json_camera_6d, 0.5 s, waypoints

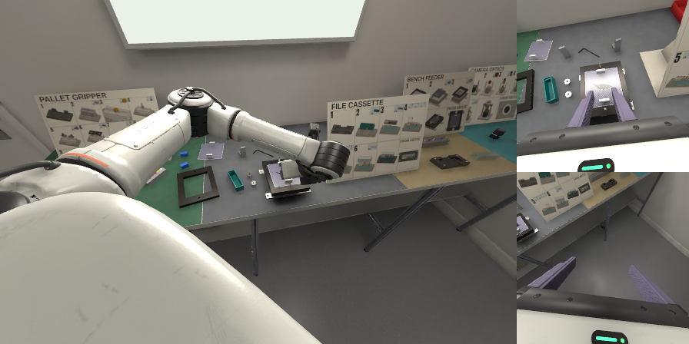R 416 186 87, 30 25 92, 80 45 -38, 128. L 109 1 594, -12 9 99, 98 -14 13, 42. Base. Head 36 45. Camera 517, 0 -71 -71
{"right": {"position": [0.416, 0.186, 0.087], "rotation": [0.516, -0.854, 0.070, 0.804, 0.455, -0.383], "gripper": 0.128}, "left": {"position": [0.109, 0.001, 0.594], "rotation": [-0.146, -0.987, 0.075, 0.982, -0.135, 0.131], "gripper": 0.042}, "base": [0.000, 0.000, 0.000], "head": [0.636, 0.785]}

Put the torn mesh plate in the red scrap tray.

{"right": {"position": [0.416, 0.186, 0.087], "rotation": [0.516, -0.854, 0.070, 0.804, 0.455, -0.383], "gripper": 0.128}, "left": {"position": [0.109, 0.024, 0.619], "rotation": [-0.145, -0.987, 0.075, 0.982, -0.135, 0.132], "gripper": 0.042}, "base": [0.000, 0.000, 0.000], "head": [0.634, 0.784]}
